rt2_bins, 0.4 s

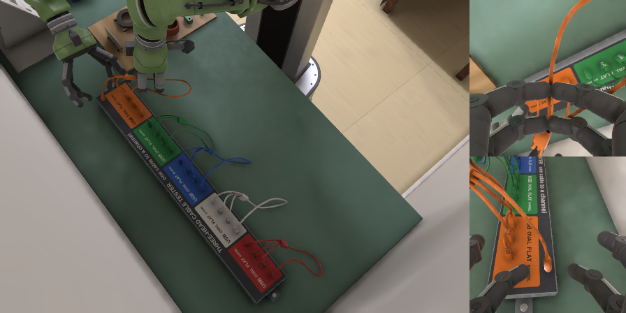R 645 -88 83, 26 76 -60, 96 -28 7, 111, tips 18 -70 147, 18 57 147, -18 28 146, -18 -28 147. L 569 5 131, 11 -11 -99, 69 73 0, 0, tips 18 9 132, 18 -5 132, -18 -6 132, -18 7 132. Base. Camera 885 431 980, -32 -17 -93, -61 79 6

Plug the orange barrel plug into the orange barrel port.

0 131 137 125 119 129 136 30 128 128 128 128 128 128 128 128 128 128 128 128 128 128 128 128 128 128 255 128 128 128 128 128 128 128 128 128 128 128 128 128 128 128
